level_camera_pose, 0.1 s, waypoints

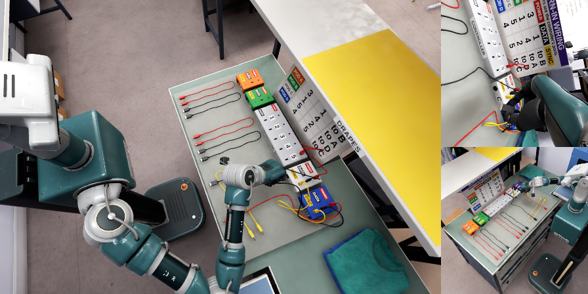R 149 741 171, 33 90 -29, 69 -2 73, 5, tips 16 32 124, 17 58 126, 6 45 63, -11 43 56, -22 42 51. Base. Camera 1723, -5 92 38, 100 5 0
R537685293533590471569498573005t500500500i500500500m500500500r500500500l500500500 B500500500

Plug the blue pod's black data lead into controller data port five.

R550688318538574445584497554000t501517495i502484494r501499501l501499500
